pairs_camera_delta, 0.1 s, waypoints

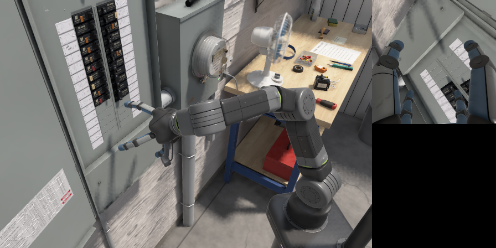R -121 17 840, -67 13 73, -47 -84 -28, 150, tips 0 -86 147, 86 0 147, 0 86 147, -86 0 147. Camera 1836, 0 -76 -65

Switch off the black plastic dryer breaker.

position x=-32 y=-18 z=+18 rotation rx=-0.1 ry=+0.2 rz=-0.3 thumb thumb_x=+0 thumb_y=+0 thumb_z=+0 index index_x=+0 index_y=+0 index_z=+0 middle middle_x=+0 middle_y=+0 middle_z=+0 ring ring_x=+0 ring_y=+0 ring_z=+0
